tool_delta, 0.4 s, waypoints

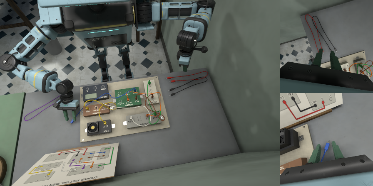R -419 896 223, -1 72 -69, -100 0 2, 36. L 265 715 478, 25 96 -9, -35 1 -94, 25. Base. Camera 932, 0 91 40, 100 0 0

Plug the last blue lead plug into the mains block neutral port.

R494499509486492515500 L500500500 B500500500
